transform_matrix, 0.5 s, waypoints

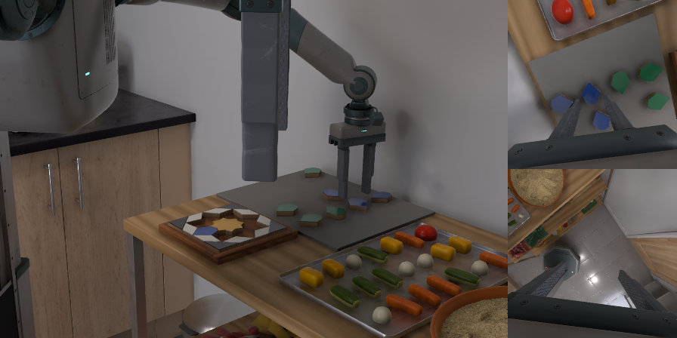R 404 -446 1332, 0 0 -100, 0 -100 0, 128. L 534 614 908, 0 -1 -100, -83 -55 0, 56. Base. Camera 445 -994 1487, -9 94 -32, 100 10 1
right matrix: 1.000 0.000 -0.002 0.404 0.000 -1.000 0.001 -0.446 -0.002 -0.001 -1.000 1.332; gripper: 0.128
left matrix: 0.554 -0.833 0.001 0.534 -0.833 -0.554 -0.008 0.614 0.007 0.004 -1.000 0.908; gripper: 0.056
base: 0.000 0.000 0.000

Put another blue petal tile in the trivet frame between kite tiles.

right matrix: 1.000 0.000 -0.002 0.404 0.000 -1.000 0.002 -0.446 -0.002 -0.002 -1.000 1.332
left matrix: 0.547 -0.837 0.004 0.536 -0.837 -0.547 0.003 0.612 0.000 -0.004 -1.000 0.889
